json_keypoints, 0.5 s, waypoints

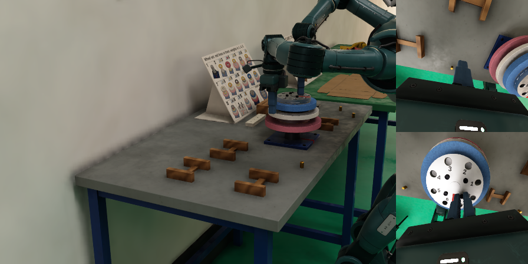R 375 16 184, 1 0 -100, 42 -91 0, 8. L 394 245 172, 0 1 -100, 1 -100 -1, 0. Base. Camera -166 1730 620, 47 -83 -31, -88 -48 -3
{"right": {"points": [374.6, 15.2, 303.9, 369.5, 28.4, 183.9, 381.3, 2.6, 183.9]}, "left": {"points": [394.3, 244.1, 292.1, 393.9, 234.8, 172.1, 393.8, 254.8, 172.2]}, "base": [0.0, 0.0, 0.000]}

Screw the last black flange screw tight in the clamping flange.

{"right": {"points": [374.8, 15.2, 303.9, 367.5, 33.4, 183.9, 383.7, -2.2, 183.9]}, "left": {"points": [394.4, 244.1, 292.1, 393.8, 234.2, 172.0, 393.9, 255.3, 172.1]}, "base": [-0.1, -0.3, 0.000]}
